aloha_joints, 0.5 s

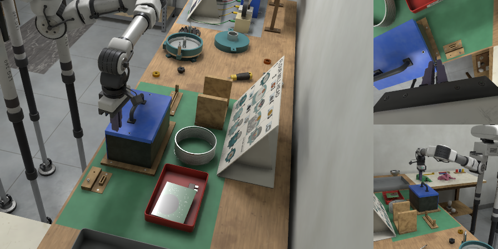R joints -29 109 92 112 73 81 -87, 641 -216 188, 1 0 -100, 8 -100 0, 8. Torso joints 641. Base. Camera 1191 -964 967, -30 71 -64, 90 44 7
[-0.502, 1.904, 1.608, 1.960, 1.278, 1.410, -1.512, 0.07, 0.641, 0.000, 0.000, 0.000]

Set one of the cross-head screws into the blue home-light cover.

[-0.569, 1.903, 1.625, 1.937, 1.281, 1.403, -2.174, 0.00, 0.641, 0.000, 0.000, 0.000]
